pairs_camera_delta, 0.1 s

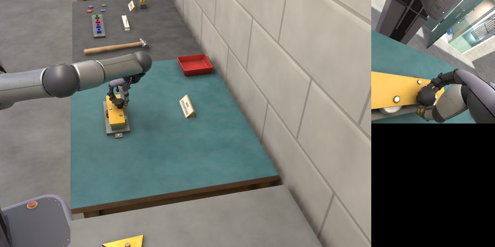R -234 -79 1361, -1 80 60, -87 -31 39, 35, tips 13 13 104, 20 61 106, 5 60 105, -8 34 55. Base. Camera 830, 1 -80 -60

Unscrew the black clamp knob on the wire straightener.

position x=+0 y=+0 z=+0 rotation rx=+0.5 ry=-28.4 rz=-21.5 grip=-18 thumb thumb_x=+1 thumb_y=+19 thumb_z=-4 index index_x=-1 index_y=-10 index_z=-3 middle middle_x=+0 middle_y=-8 middle_z=-3 ring ring_x=+0 ring_y=+0 ring_z=-2 | base forward=+0 left=+0 turn_left=+0.0
